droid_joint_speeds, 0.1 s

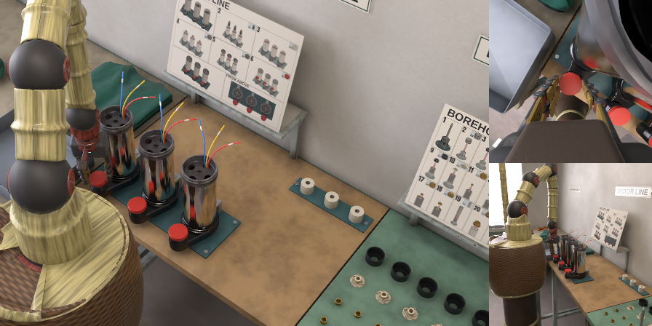R joints -36 36 21 127 -1 -13 0, 353 238 97, 12 9 -99, 60 -80 0, 50. Torso joints 390. Base. Camera -481 -851 1594, 56 39 -73, 60 -80 4

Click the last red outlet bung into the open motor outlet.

[-0.01, 0.06, 0.03, -0.05, 0.00, -0.04, 0.01, 0.70, 0.000, 0.000, 0.000, 0.00]
